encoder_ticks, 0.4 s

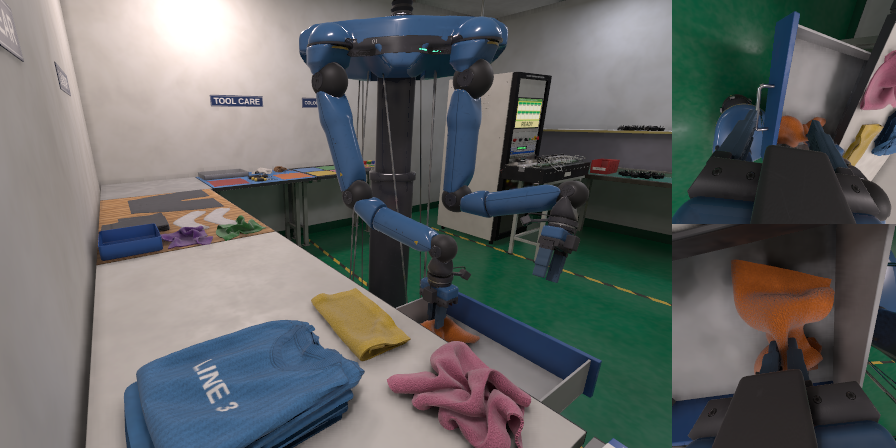R joints -51 13 65 0 -79 102, 347 115 725, 0 0 -100, -77 -64 0, 13. L joints 51 -8 115 26 -106 -4, 340 390 881, 32 -28 -90, 56 -71 42, 74. Torso joints 727. Base. Camera 1220 -73 1278, -95 -11 -29, -11 99 -1
1466,2202,2790,2047,1152,3204,13,2632,1959,3352,2347,841,1997,74,727,0,0,2048

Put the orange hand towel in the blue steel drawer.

1495,2192,2768,2047,1182,3175,7,2633,1959,3351,2347,841,1997,74,727,0,0,2048
